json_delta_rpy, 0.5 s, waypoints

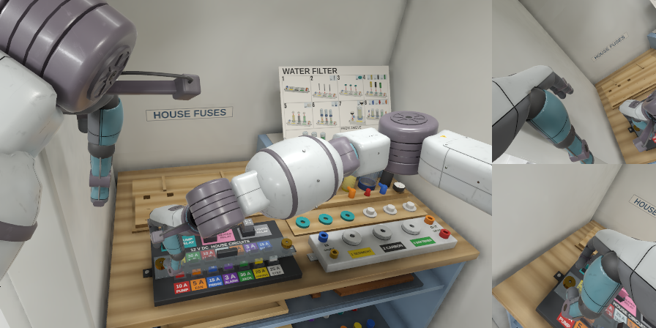R 663 266 82, 4 16 -99, 99 13 6, 26, tips 24 26 133, 25 90 135, 9 54 93. L 575 360 409, 25 9 -96, -97 9 -24, 119, tips 22 14 152, 30 -130 154, 6 -130 154. Base. Camera 132 362 650, 75 -41 -52, -44 -90 7

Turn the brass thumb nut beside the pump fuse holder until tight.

{"right": {"position": {"x": -57.2, "y": -67.4, "z": 66.7}, "rotation": {"roll": -0.4, "pitch": 0.4, "yaw": -4.9}, "thumb": {"thumb_x": -0.7, "thumb_y": 0.2, "thumb_z": -0.1}, "index": {"index_x": 0.8, "index_y": 0.3, "index_z": -0.2}, "middle": {"middle_x": 0.0, "middle_y": 0.0, "middle_z": 0.1}}, "left": {"position": {"x": -0.3, "y": -0.2, "z": 0.2}}, "base": {"forward": 0.1, "left": 0.0, "turn_left": 0.0}}
